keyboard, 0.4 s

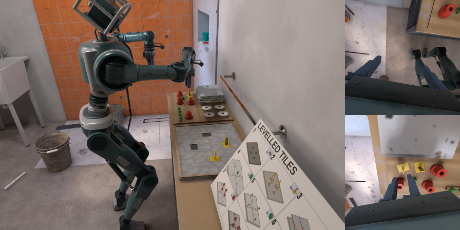R 69 549 1453, -2 100 1, 31 2 -95, 26. L -164 468 1595, 1 100 -1, -5 -1 -100, 110. Base. Camera 635, -2 46 89, 100 5 0

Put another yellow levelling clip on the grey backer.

R> f3 w1
